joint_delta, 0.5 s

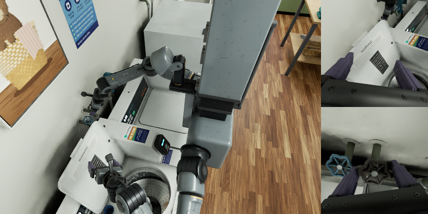R joints 101 13 -113 59 -56 -5 -62, 747 -124 1173, 53 -1 -85, 31 -93 20, 77. L joints -32 78 69 138 -62 15 -107, 419 302 1390, 66 -53 -52, -75 -51 -43, 94. Torso joints 654. Base. Camera 58 612 2236, 18 -62 -77, -97 -26 -2

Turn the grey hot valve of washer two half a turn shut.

R501500500500499500500453 B500500500
